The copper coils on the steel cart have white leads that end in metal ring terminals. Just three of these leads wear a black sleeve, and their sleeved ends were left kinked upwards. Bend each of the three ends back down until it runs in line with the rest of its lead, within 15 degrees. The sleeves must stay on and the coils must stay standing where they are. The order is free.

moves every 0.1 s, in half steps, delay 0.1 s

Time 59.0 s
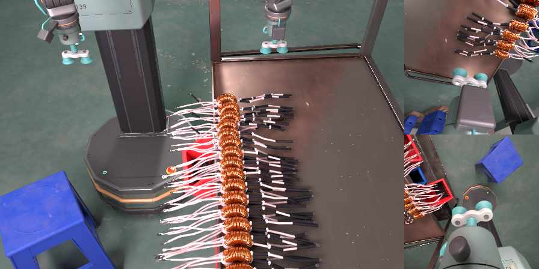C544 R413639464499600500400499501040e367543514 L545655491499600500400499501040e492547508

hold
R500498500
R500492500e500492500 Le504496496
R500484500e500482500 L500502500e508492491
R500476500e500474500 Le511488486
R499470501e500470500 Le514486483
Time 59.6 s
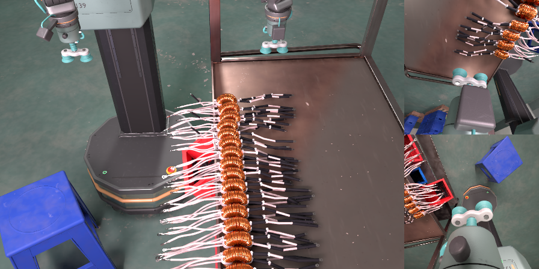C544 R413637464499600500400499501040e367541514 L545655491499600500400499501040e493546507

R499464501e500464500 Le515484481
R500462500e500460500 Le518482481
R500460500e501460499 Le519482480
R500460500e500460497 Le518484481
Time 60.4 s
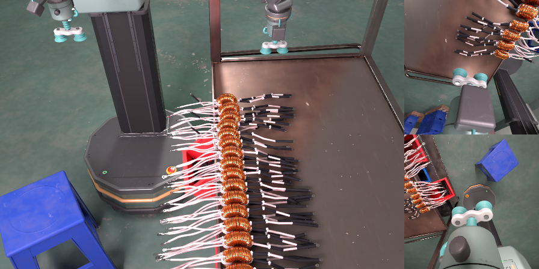C544 R413622464499600500400499501040e367526514 L545655491499600500400499501040e500539500

R500486500e500486500
hold
hold
hold
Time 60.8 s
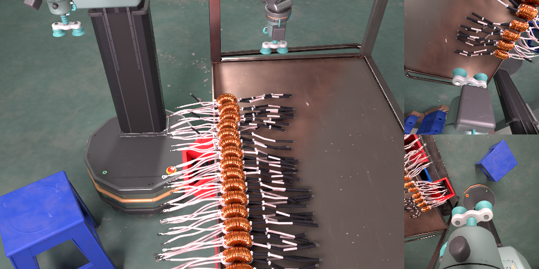C544 R413619464499600500400499501040e367523514 L545655491499600500400499501040e501538498

hold
L476504499498496511500
L452512499495492523500
L431518498495490528500
L416520498495490528500
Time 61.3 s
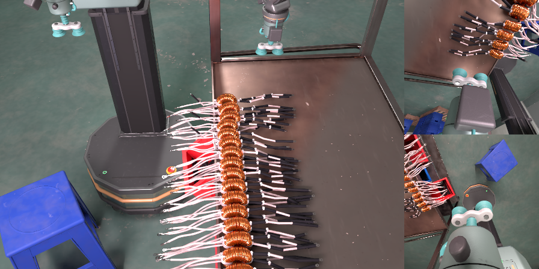C544 R413619464499600500400499501040e367523514 L540656491492600499400492498040e503538500

L409520497495488528500
R497500500 L405518496495488528500
L407518497494490527500
L408518498494490527500
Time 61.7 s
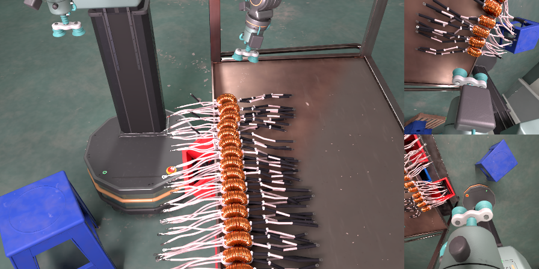C544 R413619464499600500400499501040e367523514 L521660490472596494405472490040e508538502

L408518498495490528500
L407518497494490530500
L407520497494490530500
L407522497495490528500
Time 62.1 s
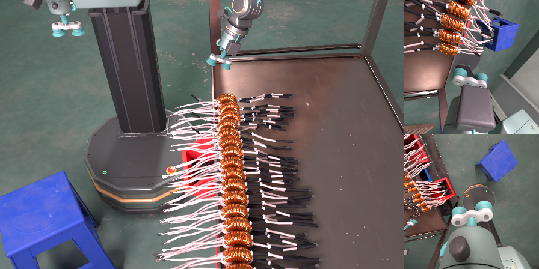C544 R412619464499600500400499501040e367523514 L502664489454588487413453485040e513542501

L409524497495490528500
L411528496492488529500e537568475
L414536495494488530500
L423544494495490528500
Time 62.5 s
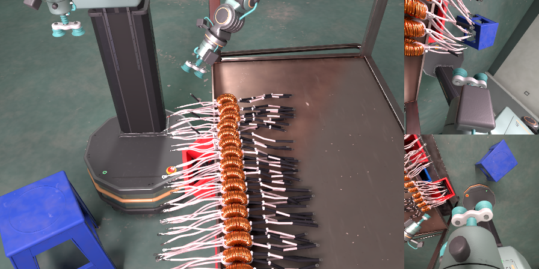C544 R412619464499600500400499501040e367523514 L482669489439576480426436481040e521554497

L449542493494490527500
L476536494495490526500
L494522497495494517500
L500508500
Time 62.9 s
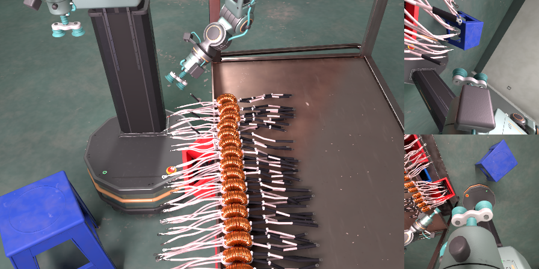C544 R412619464499600500400499501040e367523514 L471677487428564473440423479040e529573494

hold
hold
L504494501503498500500
L509492503
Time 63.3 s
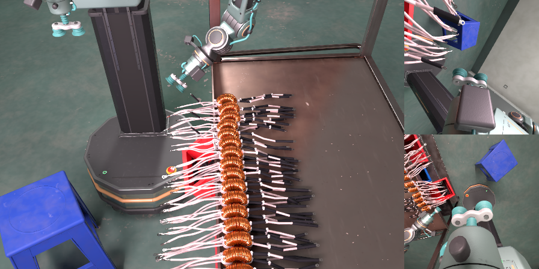C544 R412619464499600500400499501040e367523514 L471679487425560471444420479040e531576495

L511498502
L511508502
L513516501
L513520501
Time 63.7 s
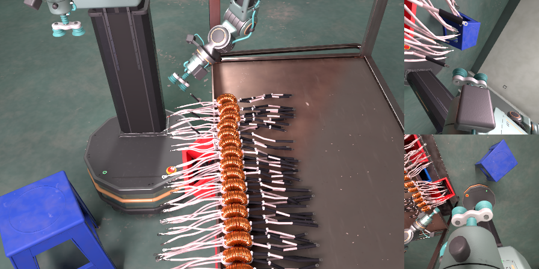C544 R413619464499600500400499501040e367523514 L472678487426560471444420478040e532575496

L516522501
L517524502500498500500
L518524501501498499500
L518524501504496496500
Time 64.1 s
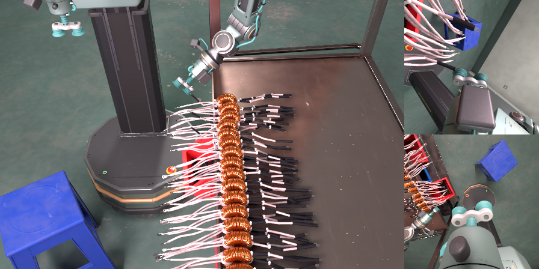C544 R412619464499600500400499501040e367523514 L476683487426560470445420477040e534580496

L516524498507494490500
L514522497510494487500
L511516497508494483500
L510508495508496480500
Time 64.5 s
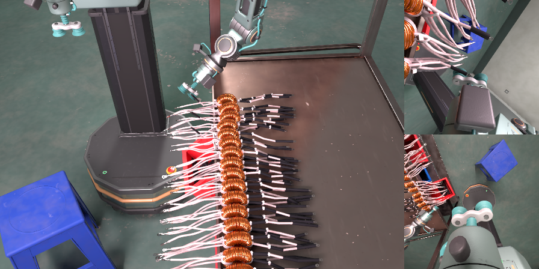C544 R413619464499600500400499501040e367523514 L479688487430565471441424472040e533581495

L508502497504496481500
L507498498501496484500
L506496500501496490500
L506494500500496494500
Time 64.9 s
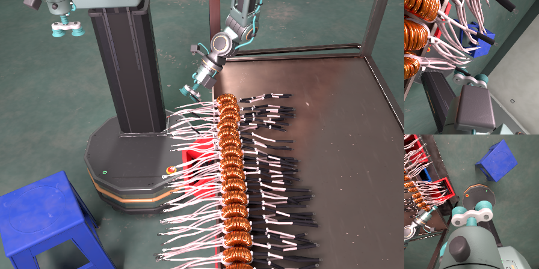C544 R412619464499600500400499501040e367523514 L481689487440575471433433468040e529577492

L506494500499496499500
L507492501497496503500
L507492501497498506500
L509492503499498507500
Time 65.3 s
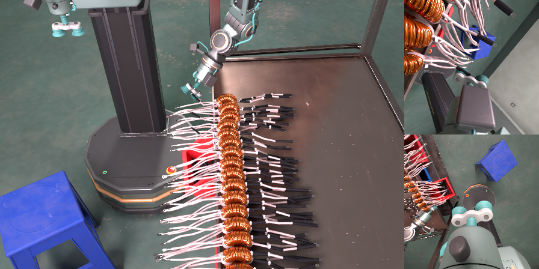C544 R412619464499600500400499501040e367523514 L482688486442575469433434466040e529575493

L508492500499498507500
L506494500499498507500
L500498500499500499500
L497502500501502487500
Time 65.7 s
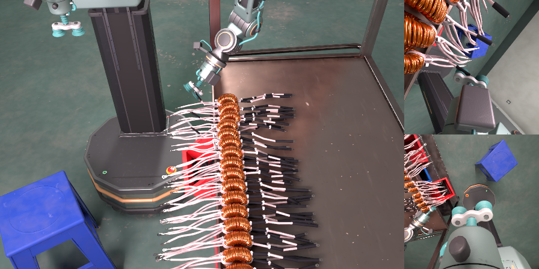C544 R412619464499600500400499501040e367523514 L484687487439572467437431466040e533576496

L493504499504502481500
L491504497505500480500
L491506497504500479500
L493506499504502479500
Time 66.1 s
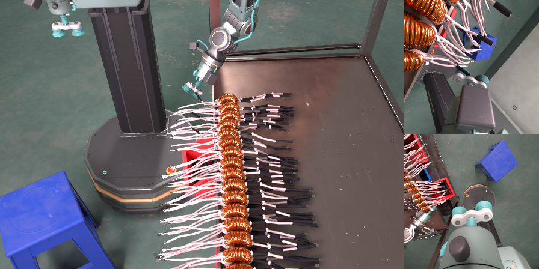C544 R412619464499600500400499501040e367523514 L483688486446579469430438465040e527573492

L493506499504502479500
L493506499504500479500
L493506499505500480500
L493506499504500481500
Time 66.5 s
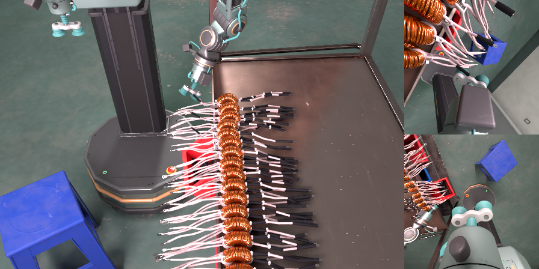C544 R413619464499600500400499501040e367523514 L481689486459587472421451464040e516569486

L494506497502502480500
L494506500504502479500
L494506500504500479500
L494508500504500479500
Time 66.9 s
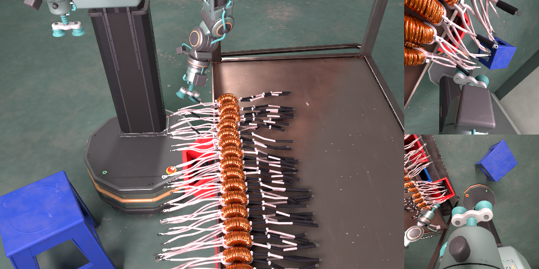C544 R413619464499600500400499501040e367523514 L480691486471592475414463464040e504567481

L494508497505500477500
L496508499505500477500e400496483
L496508499504500479500e402500487
L494510500504500479500e404504492
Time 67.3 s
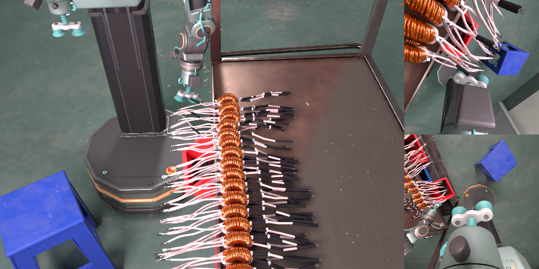C544 R413619464499600500400499501040e367523514 L479693486486597478410478463040e486566477

L496510499505500477500
L496508499505502477500
L496508499504502479500
L497510500502500477500e432512505
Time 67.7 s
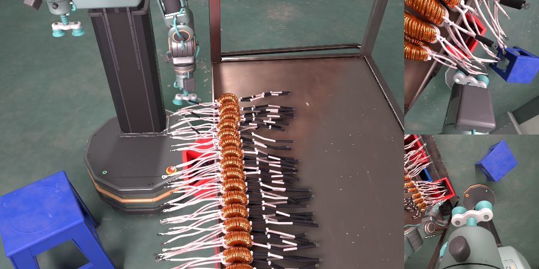C544 R412619464499600500400499501040e367523514 L479695486501598481408494462040e466567476

L497510500504500476500e448514506
L499510501505500477500e461512504
L500510500505500477500e468514502
L500510500504500479500e472514501
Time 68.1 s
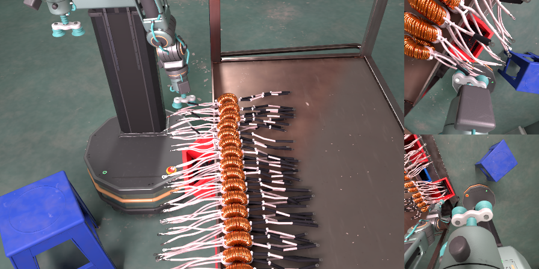C544 R412619464499600500400499501040e367523514 L478697486517597484408510463040e455570477

L499508501504502479500e477520501
L499508501504502479500e482522499
L500510500501500479500e487526496
L500508500502500480500e489528498
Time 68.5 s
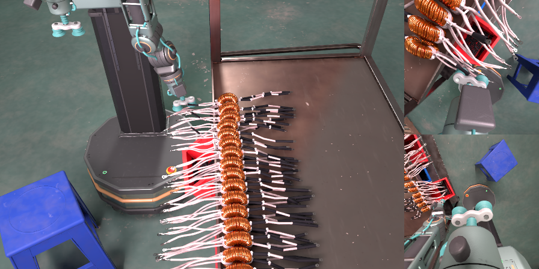C544 R412619464499600500400499501040e367523514 L478699486532594487410525464040e451574477

L500504500501500487500e490516499
hold
hold
hold
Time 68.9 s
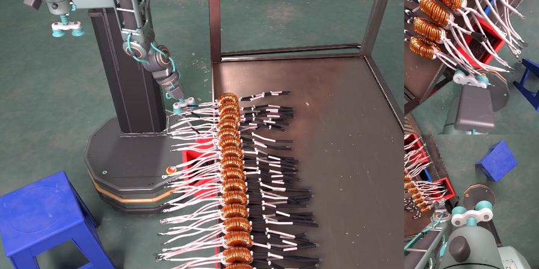C544 R412619464499600500400499501040e367523514 L478700486540591487413533464040e449577477

L499500501506500511500e551488490
L497500503508500524500
L497500503511498532500
L497500503512500534500
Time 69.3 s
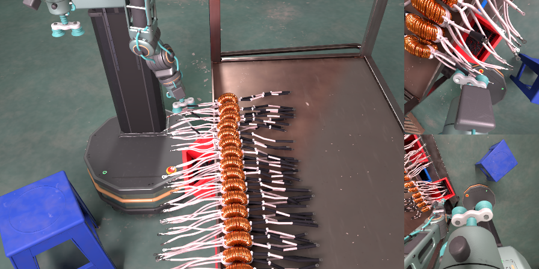C544 R412619464499600500400499501040e367523514 L478700486530595491410525465040e458575475

L487500505512502531500
L477498503511504527500
L468494502506508522500
L463492501502510521500
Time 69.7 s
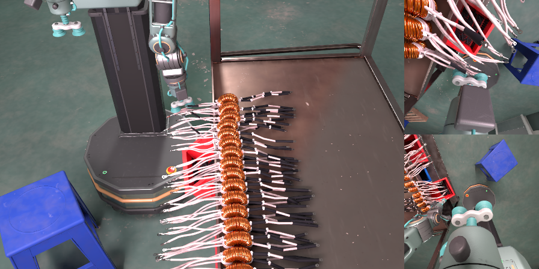C544 R413619464499600500400499501040e367523514 L475700486509600498406508468040e476571475

L458488498498510523500
L455484499497508527500
L462474500498506531500
L474464498497502533500
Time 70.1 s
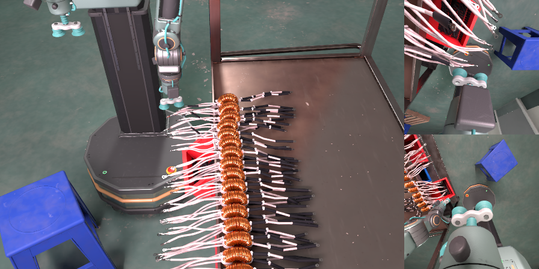C544 R412619464499600500400499501040e367523514 L467698486494600497404494474040e483568476

L486456492491496533500
L495454482485490533500
L502454472484486532500
L510458463483486530500
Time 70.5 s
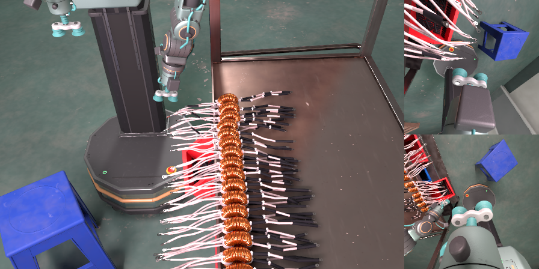C544 R412619464499600500400499501040e367523514 L463688483469594489410467472040e501564482

L514462456483486530500
L518464451483488530500
L523470450483488530500
L524476448483486533500
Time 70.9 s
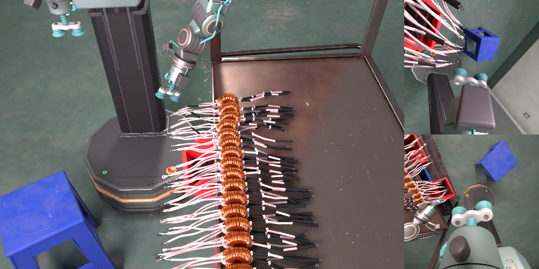C544 R412619464499600500400499501040e367523514 L466680474451583474422445470040e521564492

L520488458483486533500
L515496470484488529500
L509500484489492517500
hold
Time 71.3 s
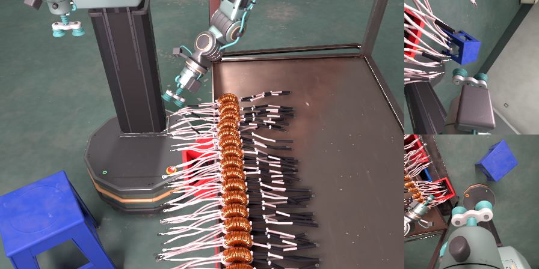C544 R413619464499600500400499501040e367523514 L470677466438568460439427470040e536573500

hold
hold
L500500500
hold
